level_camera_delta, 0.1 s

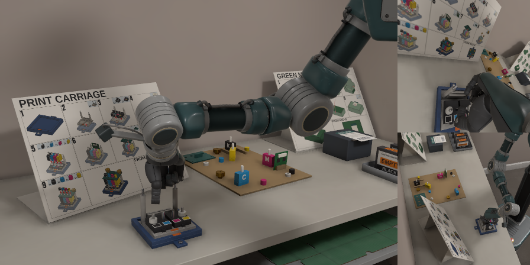R -83 366 809, 0 100 1, 1 -1 100, 15, tips 17 25 106, 17 68 108, 6 43 74, -10 41 66, -22 39 60. Base. Camera 445, 0 26 97, 100 -1 0

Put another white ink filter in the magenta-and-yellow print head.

R513481547500502500501t500500500i500500500m500500500r500500500l500500500 B500500500
